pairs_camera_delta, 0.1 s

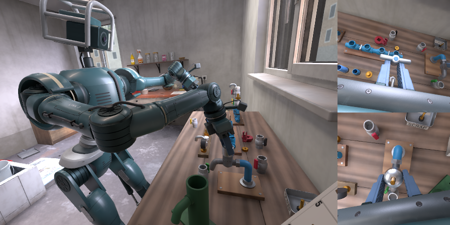R 206 124 543, 39 88 26, 3 27 -96, 38. L 188 -85 797, 74 67 -2, -30 30 -91, 16. Base. Camera 1222, -9 -96 -28

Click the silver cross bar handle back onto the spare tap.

R: position x=+0 y=+3 z=+1 rotation rx=+0.0 ry=-0.1 rz=+0.2 grip=-38 | L: position x=+0 y=+0 z=+0 grip=-16
